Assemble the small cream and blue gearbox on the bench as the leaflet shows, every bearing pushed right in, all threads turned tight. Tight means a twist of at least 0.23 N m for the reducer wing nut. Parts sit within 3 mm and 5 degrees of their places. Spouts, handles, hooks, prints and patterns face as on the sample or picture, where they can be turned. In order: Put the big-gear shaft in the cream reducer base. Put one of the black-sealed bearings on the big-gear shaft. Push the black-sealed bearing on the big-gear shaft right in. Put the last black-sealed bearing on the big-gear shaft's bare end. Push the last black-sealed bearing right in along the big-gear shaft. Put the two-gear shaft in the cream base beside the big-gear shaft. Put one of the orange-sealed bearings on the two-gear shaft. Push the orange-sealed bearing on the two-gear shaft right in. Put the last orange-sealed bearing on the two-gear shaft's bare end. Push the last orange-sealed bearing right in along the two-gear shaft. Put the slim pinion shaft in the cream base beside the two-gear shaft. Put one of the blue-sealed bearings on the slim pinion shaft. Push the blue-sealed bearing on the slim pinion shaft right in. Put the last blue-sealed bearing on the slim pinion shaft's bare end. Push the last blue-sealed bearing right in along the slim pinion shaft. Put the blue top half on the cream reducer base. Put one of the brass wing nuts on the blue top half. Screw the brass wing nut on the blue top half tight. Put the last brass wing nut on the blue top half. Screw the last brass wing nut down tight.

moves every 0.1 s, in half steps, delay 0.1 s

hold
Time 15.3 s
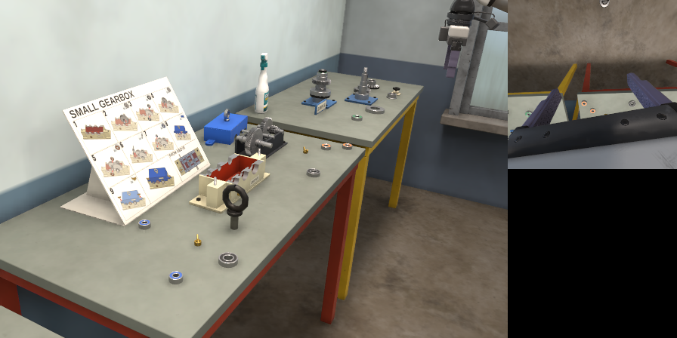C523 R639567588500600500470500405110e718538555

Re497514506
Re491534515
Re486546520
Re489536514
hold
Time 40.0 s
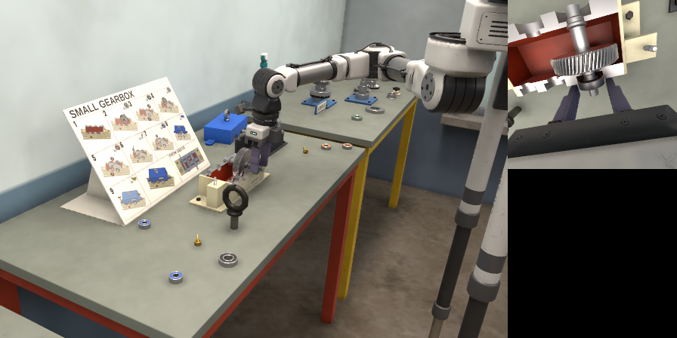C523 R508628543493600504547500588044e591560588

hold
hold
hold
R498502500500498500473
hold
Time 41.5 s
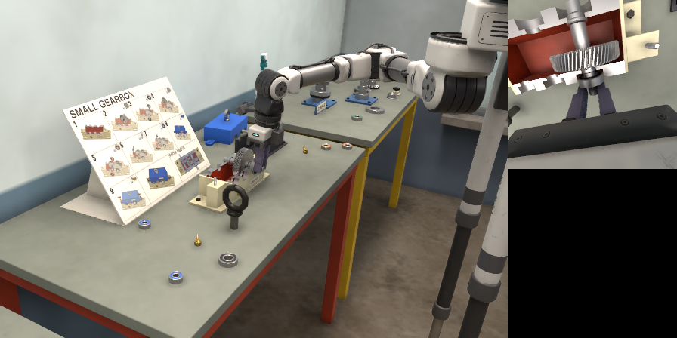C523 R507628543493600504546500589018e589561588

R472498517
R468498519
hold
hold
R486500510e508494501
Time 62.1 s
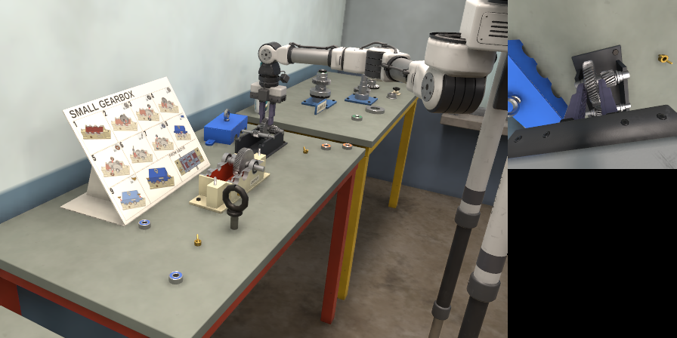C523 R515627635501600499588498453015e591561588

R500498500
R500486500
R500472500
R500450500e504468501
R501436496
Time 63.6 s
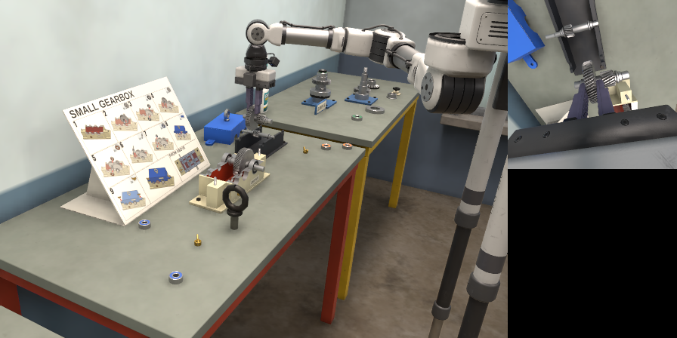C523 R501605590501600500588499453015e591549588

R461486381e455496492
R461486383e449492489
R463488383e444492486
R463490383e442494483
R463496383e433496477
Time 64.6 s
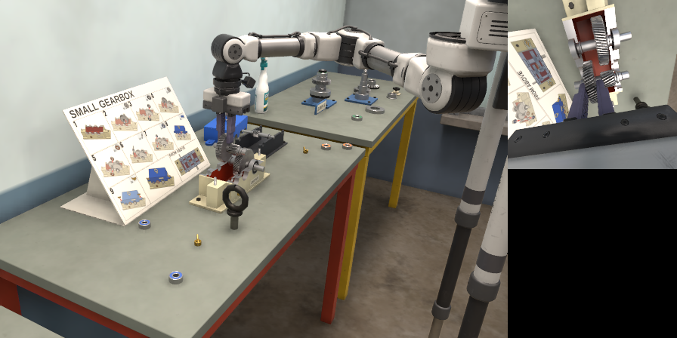C523 R485612540501600499589499454015e566551581

R500538502e498518500
R502526500e500510500
R502510500
hold
hold
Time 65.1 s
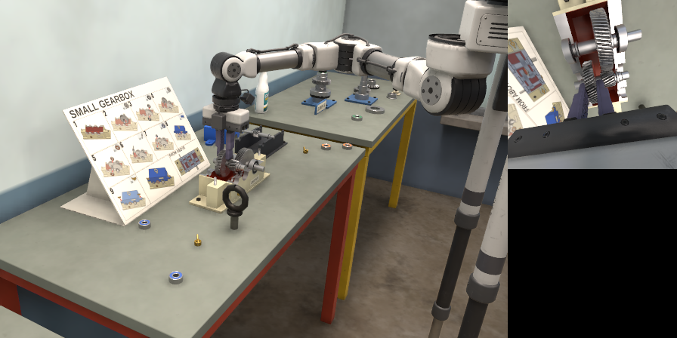C523 R485619540501600499589499454015e566555581

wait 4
R500492498
hold
hold
hold
R502500500
R502506500
R502510500500502498500
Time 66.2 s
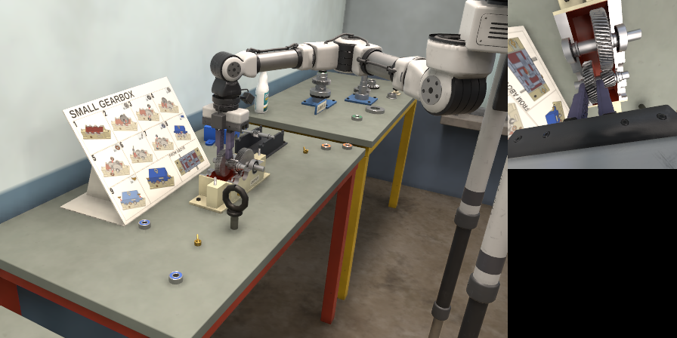C523 R485620540501600499589499454015e566555581

R500510500
R500508500500500500500
R500506500
R502502500
hold
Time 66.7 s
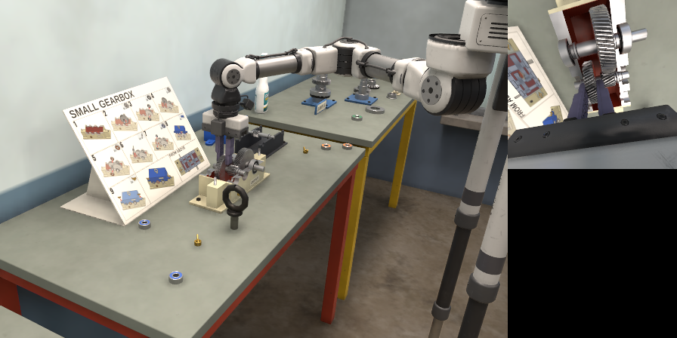C523 R485624540501600500588499453015e566557580

hold
R500494500
hold
R500494500500500500500
hold
R500500500500500500533
R502502500
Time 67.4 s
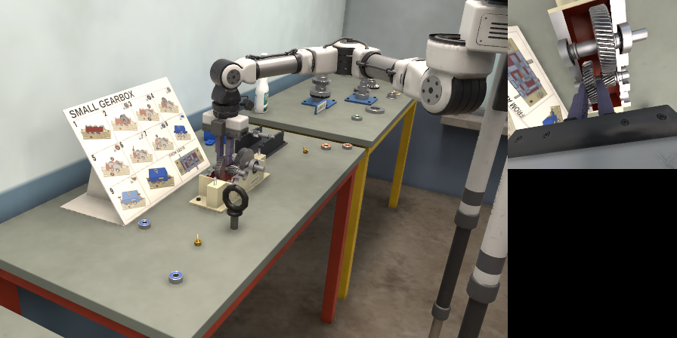C523 R485624540501600500588499453015e566557581

hold
hold
hold
hold
hold
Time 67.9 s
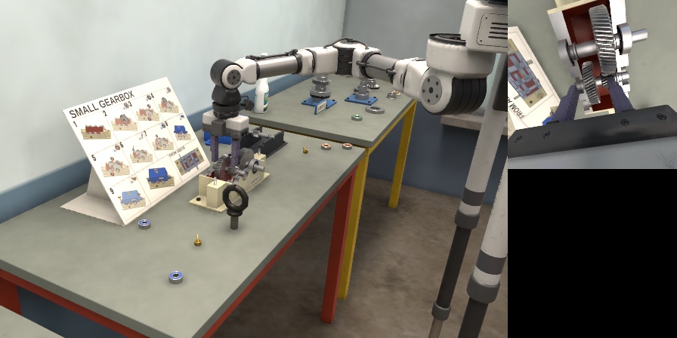C523 R485624540501600500588499453048e566557581

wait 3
R500494500
R500484500
R500472500
R500458498
R507452505
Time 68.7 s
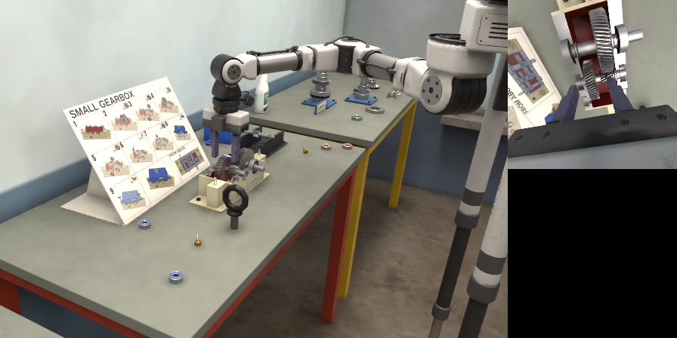C523 R485618540501600500588499453048e566555581

R526456525e534474514
R550468546e559476523
R573486566e586488530
R587504577500498500500e606504532
R591512582e607506524
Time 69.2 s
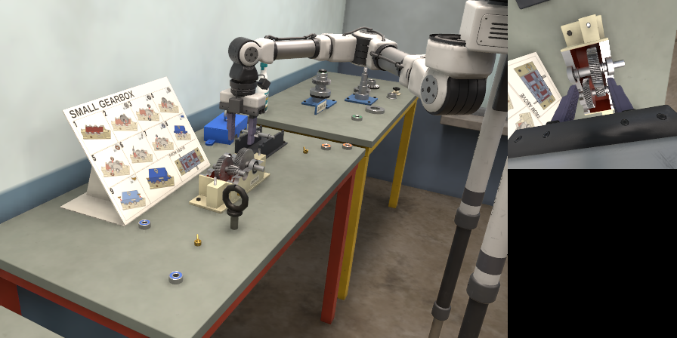C523 R500612553501600500589499454048e584551587

R591516582500498498500e609506518
R591518582500496498500e608508510
R591518582e607508504
R591522582e605512495
R589518581500498500500e598508490
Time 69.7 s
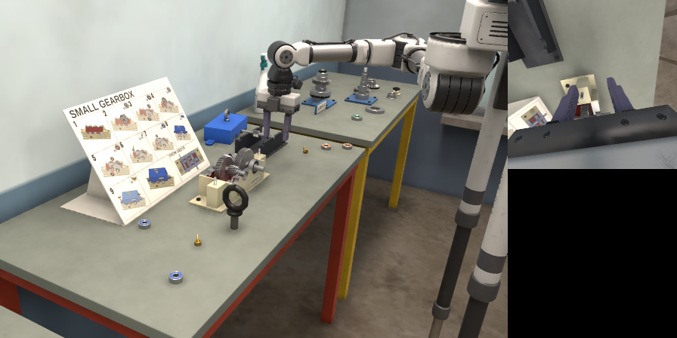C523 R524616576501600500590499456048e614553589

R591520582e592512485
R591516582500496500500e589504480
R591520580e582502476
R589518579502498498500
R589516581502498498500
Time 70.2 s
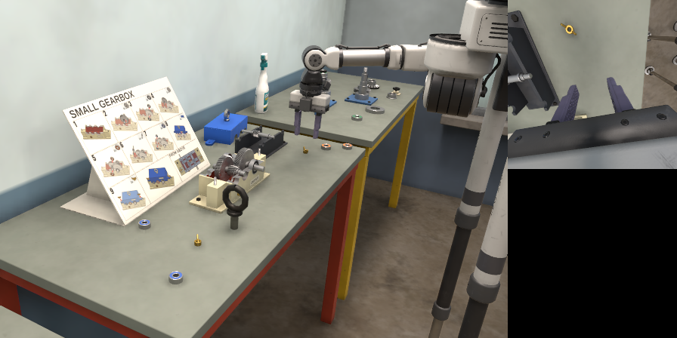C523 R550622600501600500591499459048e637556584

R591516582500498500500
R591520582500498500500e553504475
R589522581
R589524581502498500500
R584530574e528516483
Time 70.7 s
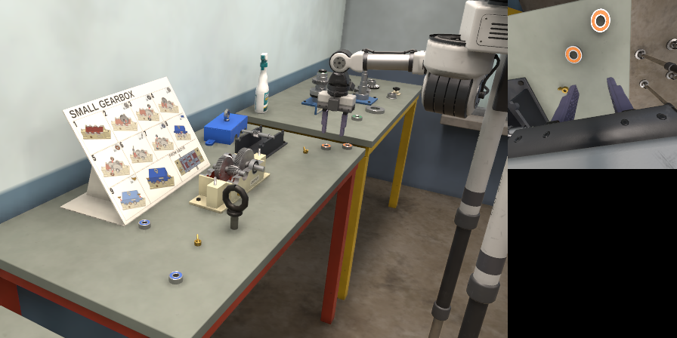C523 R572627620500600499592500460048e651559577

R572536564e518512489
R552540548
R526538525
R509526508
hold
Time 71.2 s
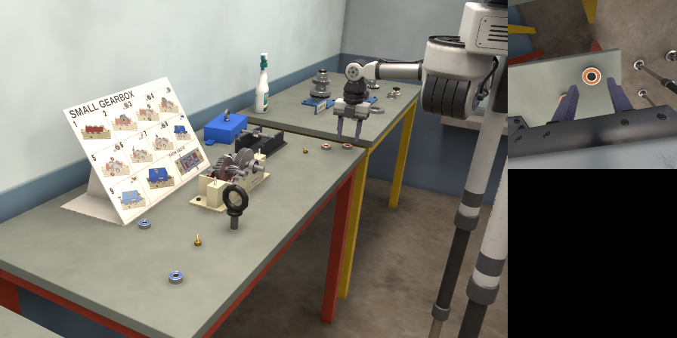C523 R584637631500600499592500460048e654563575

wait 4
R498500500
hold
hold
R500510500e493496503
R500520500500498498500
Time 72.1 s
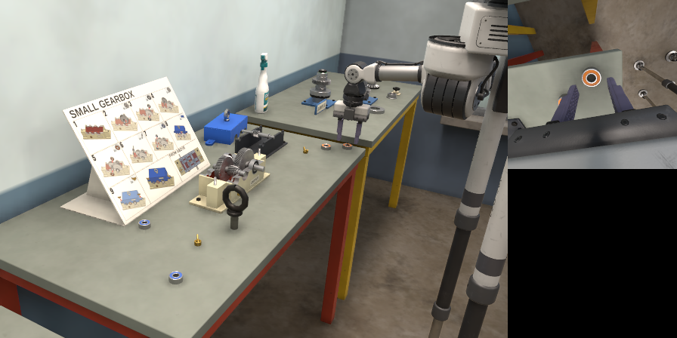C523 R583637631500600500592500460048e654563575

R500526500
R500524500
R500512502
hold
hold
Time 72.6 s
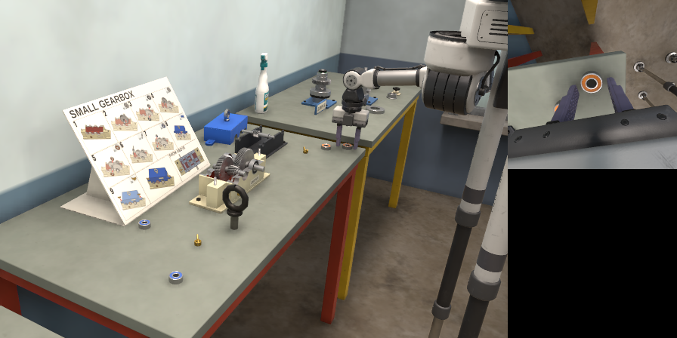C523 R583642631501600500592499461048e653565575

hold
R500500500500500500497
R500500500500500500496
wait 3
R500500500500500500497
hold
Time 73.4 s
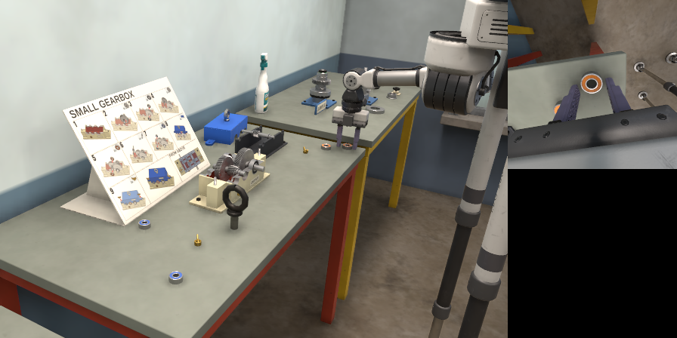C523 R583642631501600500592499461041e653565575

R500500500500500500497
hold
R500500500500500500497
hold
R500500500500500500497
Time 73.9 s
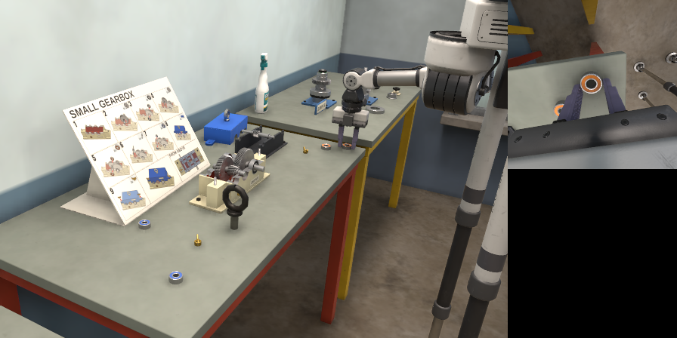C523 R583642631501600500592499461034e653565575

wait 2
R500494500
R500482500
R497462495
R490440486500498500500
R477424469500492500500e509458498
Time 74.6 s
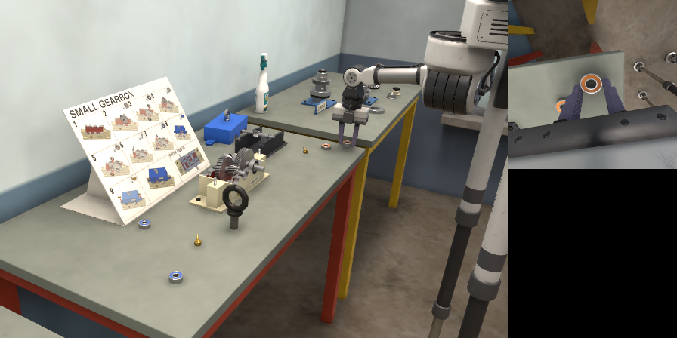C523 R583637630501600500592499461034e654561575

R462414452498486500500e504450503
R447422433498478500500e495458503
R436440419498468500500e486470508
R429460410498464500500e482480511
R426474407500462500500e470486517
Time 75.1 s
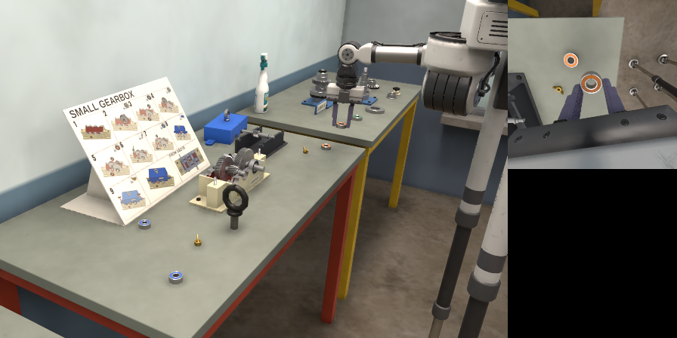C523 R568617611501600500599499484034e652552577

R424484405500460500500e466492520
R424494403498460500500e455498524
R422496402498460500500e446498527
R422498404498460502500e438496527
R424500405498460502500
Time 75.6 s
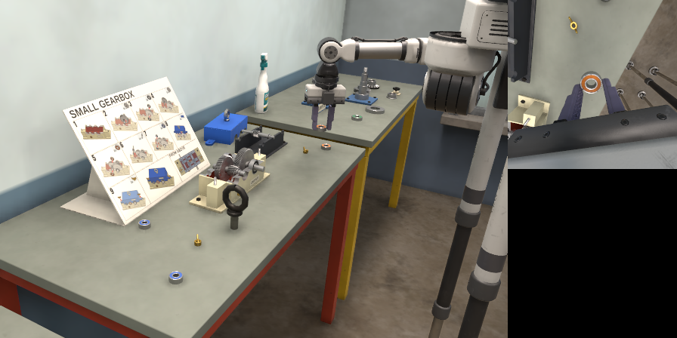C523 R550614587501600500598499518034e638550583

R424500405500460500500
R422500404500460500500
R422500402498460500500e399498520
R424500403498460502500e395496515
R424498405500462502500e393498509
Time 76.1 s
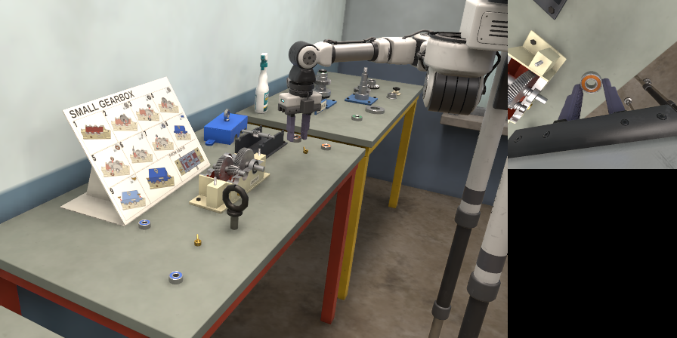C523 R529614561501600500585499553034e612550589

R424500405500462502500
R424502405500460500500
R422500404500462500500e379504484
R424502403500464500500e382502476
R426508405498468502500e388504467
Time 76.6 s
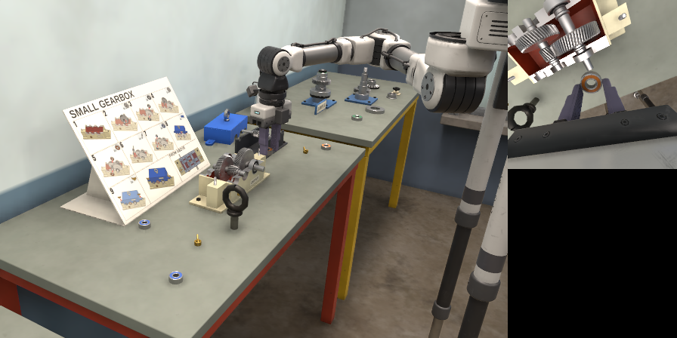C523 R509614535501600500560499580034e580551586

R427518409498476502500
R442532428500486502500
R465544457
R485544481500498500500
R495534495
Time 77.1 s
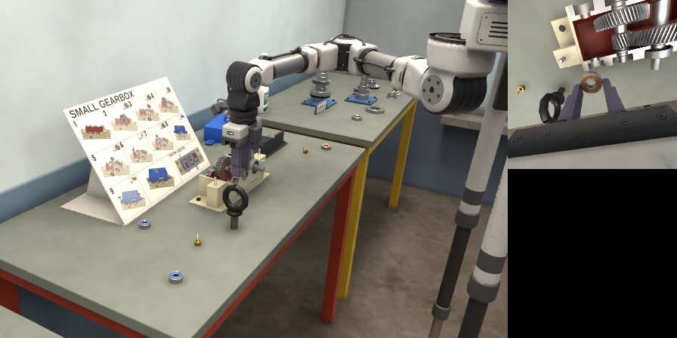C523 R495622516501600500547500588034e560557578

R500522500
R504516499500500502500
R504516499e502504500
R502520500e502504500
R498518502e500504500
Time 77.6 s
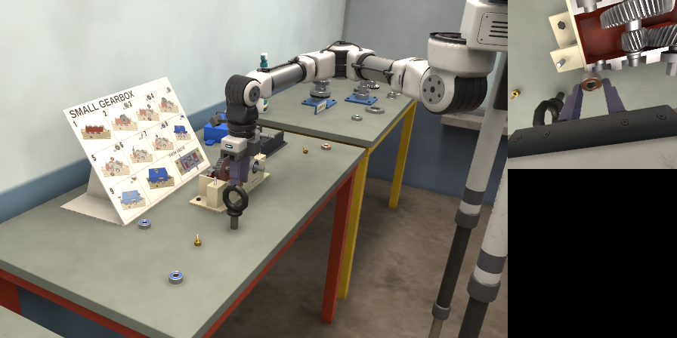C523 R495628515501600500546500589034e561559578

R493518505
R491514506
R491506504
R497500506
R506496511
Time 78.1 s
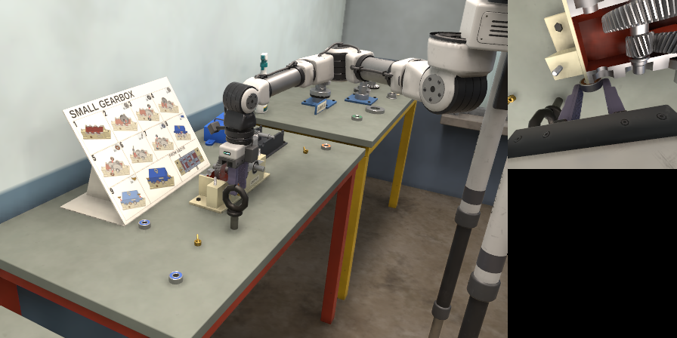C523 R494632516501600500546500589033e560560578

R516492523
R526490533
R531488542
R530490546
R525492541e538486515
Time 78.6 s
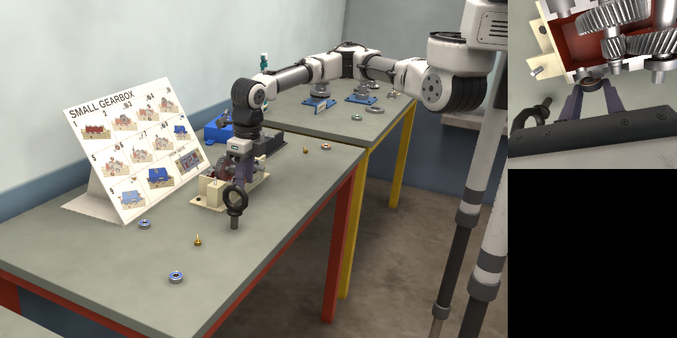C523 R500629524500600500546500589033e571559583

R517494532
R509496518
R503498507
hold
hold
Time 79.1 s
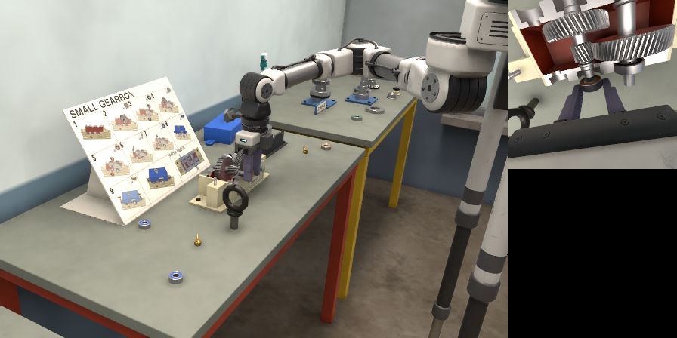C523 R503628530500600500546500589033e575557584

R498500502502500500490
R493498505502502500490
R491498504500502500490
R491500504
R493500505
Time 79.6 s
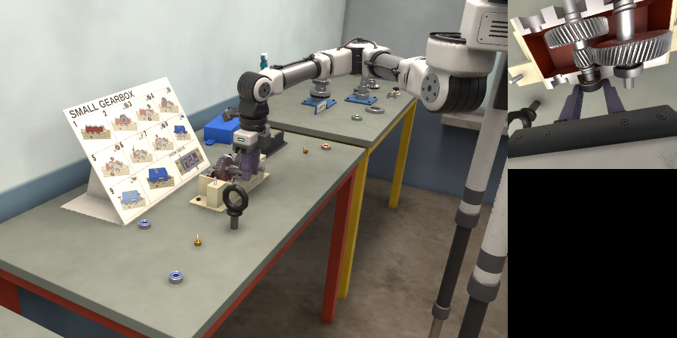C523 R501628531501600500547500588033e574557584

R493500505
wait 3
R495500503502500502510
R495500503502500502506
R498500502
hold
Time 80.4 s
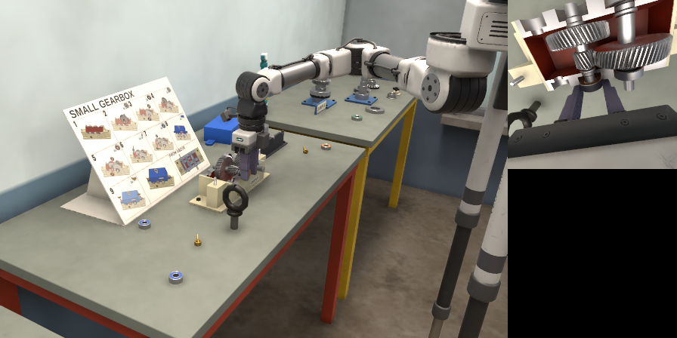C523 R501628531501600500546500589033e574557584

hold
R498500500502500502500
R507500495506500511500
R516502491511500518500
R516500493508500514500
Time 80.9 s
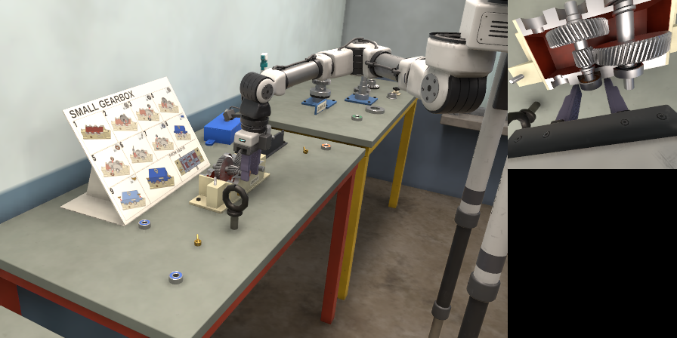C523 R503628530493600504546499589039e576557585

hold
hold
hold
R500500498500500500472
hold
hold
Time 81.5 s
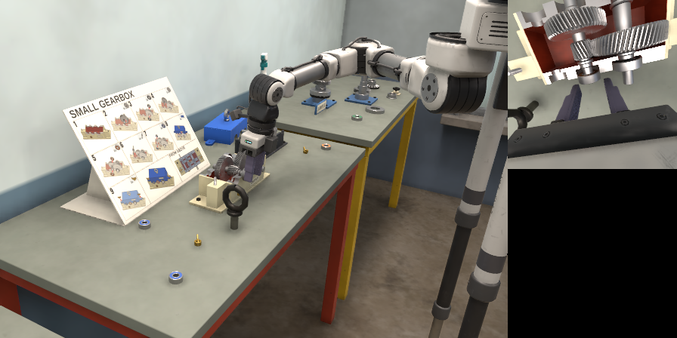C523 R503628530491599505547499588039e577557585

R498500500
hold
R498500502
R493500505
R489500506
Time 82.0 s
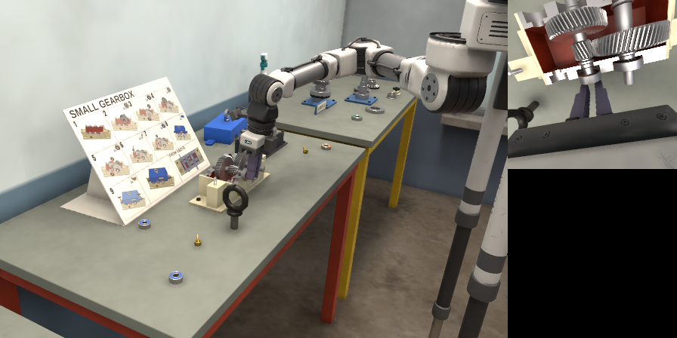C523 R503628530491599505547499588011e577557585

R484500507
R480498510500500502500
R477498512
R475498514
R470498517
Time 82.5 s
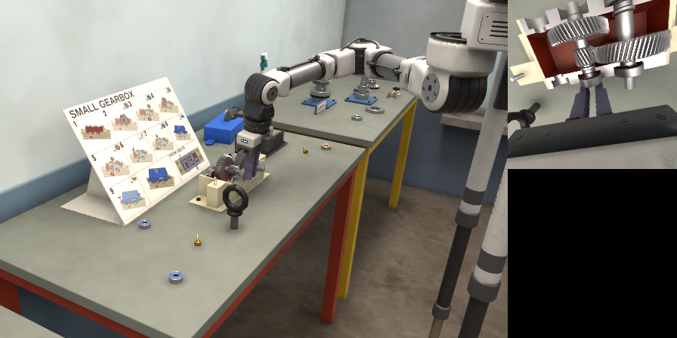C523 R501628531493600504546500589011e576557585

R470498517
R470500517
hold
hold
R488500508e508488503
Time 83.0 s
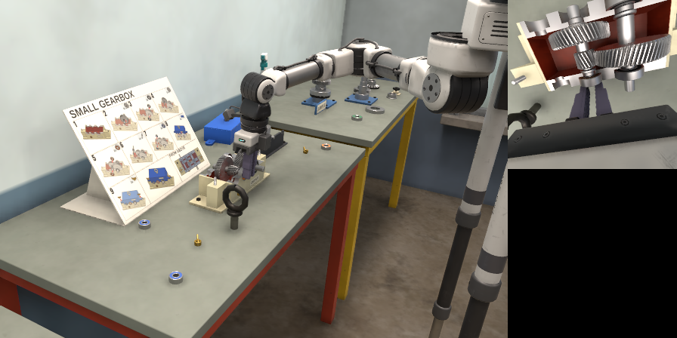C523 R501628531495600503546499589011e575558584

R502500500e513488505
R507500497e510496502
hold
hold
hold
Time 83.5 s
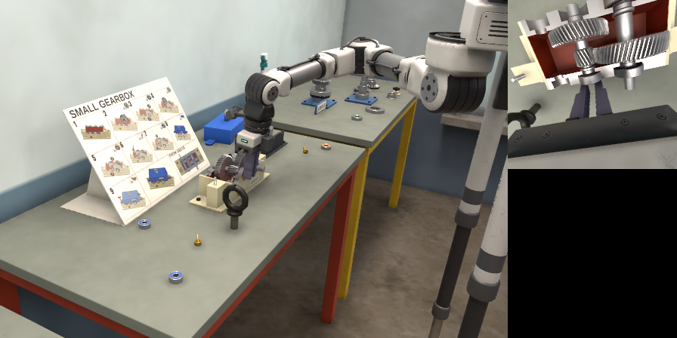C523 R501628531491600505547500589011e576556585

hold
hold
hold
R502500500
hold
hold
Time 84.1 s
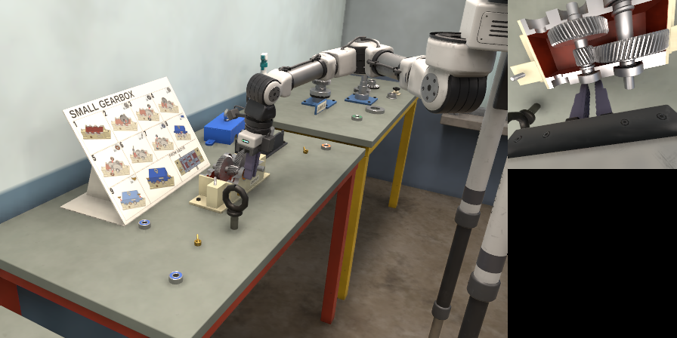C523 R502628531491599505546500589011e577556585

hold
R502488498500500500537
R504474499
R508458499
R515452505
R532460534500502498500
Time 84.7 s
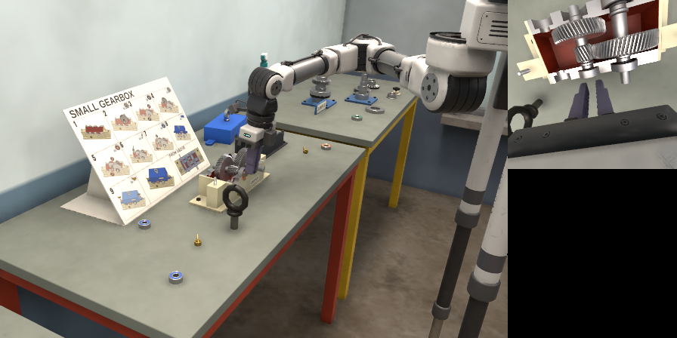C523 R503622530491599505546500589028e579552586

R550474568498506498500e586484520
R562492593498514500500e609488518
R568504604496518499500
R569512608496522497500
R567514608497524495500e604504499
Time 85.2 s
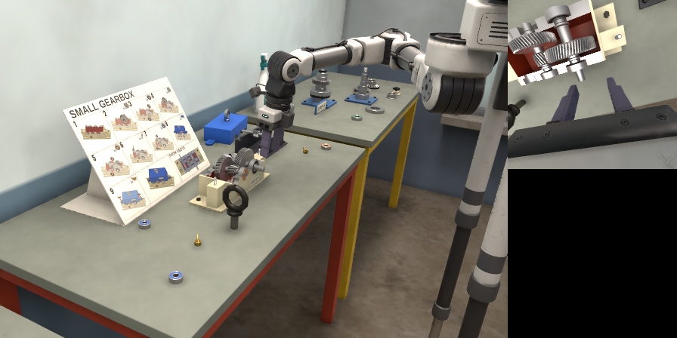C523 R518618552492600504556501583048e607551589

R567516608497524495500e595502491
R567516608498524498500e590502486
R567516608498524498500e578508484
R565512610498524498500e566502484
R567516608499524496500e556502484
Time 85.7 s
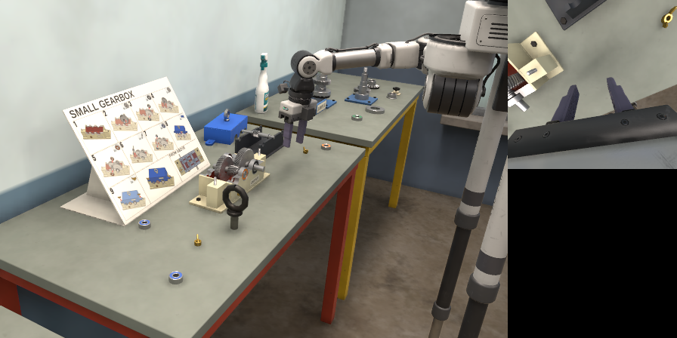C523 R535622582496600502573502568048e630552586

R567518608499522496500e548510484
R566514608498522498500e541510485
R567514608498524498500e533508488
R567518608498524498500e522508492
R564524603498520498500e511510496
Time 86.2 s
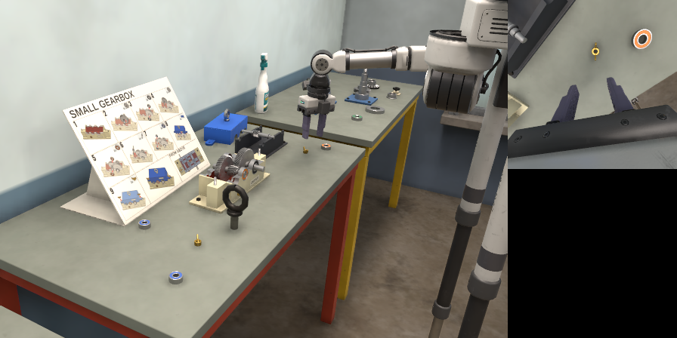C523 R553626611499600500586501550048e640555582

R556532592500514498500e502514498
R547538576502508498500
R528538546
R509534518
R499518504
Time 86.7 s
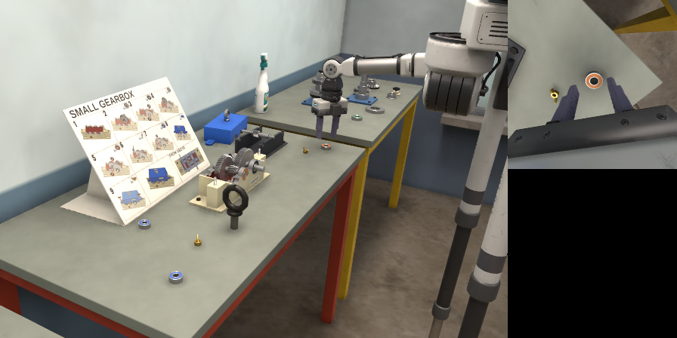C523 R565636631500600500591500542048e640560582

R498506500500500500500
hold
hold
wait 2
R500508500
R498518500500500498500
